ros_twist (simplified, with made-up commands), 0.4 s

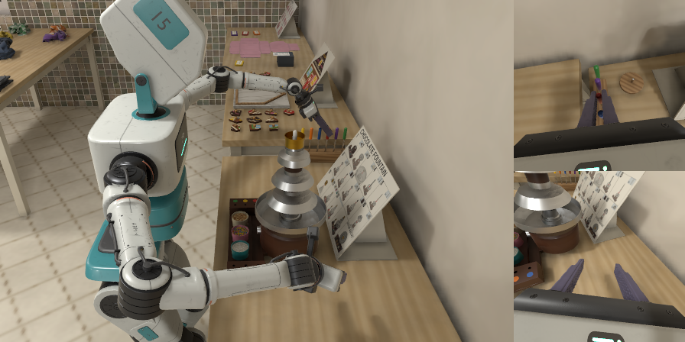R 530 -265 136, 38 66 -64, 87 -50 0, 74. L 668 554 136, 62 3 -79, 2 -100 -2, 12. Base. Camera 336 -1056 910, 1 86 -51, 100 -2 0

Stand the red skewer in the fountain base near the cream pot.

right_twist: {linear: {x: 0.000, y: 0.000, z: 0.000}, angular: {x: 0.00, y: 0.00, z: 0.00}}
right_gripper: {position: 0.074}
left_twist: {linear: {x: 0.000, y: 0.000, z: 0.020}, angular: {x: 0.00, y: 0.00, z: 0.00}}
left_gripper: {position: 0.000}
cmd_vel: {linear: {x: 0.000, y: 0.000}, angular: {z: 0.000}}
